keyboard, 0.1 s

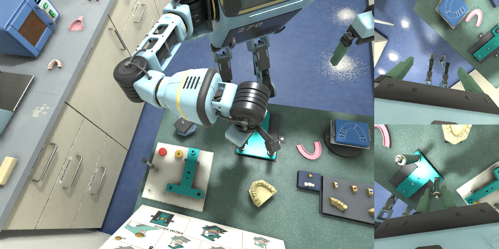R 66 631 228, 1 100 -1, -66 0 -75, 28. L 365 519 405, 0 100 0, -97 0 -24, 110. Base. Camera 733, -14 90 41, 99 15 0

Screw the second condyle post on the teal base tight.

R> f1 q12
